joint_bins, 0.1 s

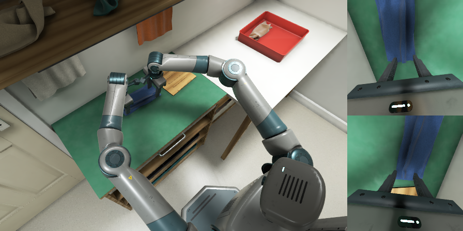R joints 107 16 -104 61 100 -82 -46, 800 -124 42, 20 0 -98, 98 0 20, 59. L joints 103 8 -97 50 95 -85 -48, 817 65 41, 20 0 -98, -98 1 -20, 57. Torso joints 457. Base. Camera 211 260 903, 38 -35 -85, -67 -74 0

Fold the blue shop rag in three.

128 127 129 124 130 124 125 118 129 127 129 125 129 125 126 119 128 128 128 128
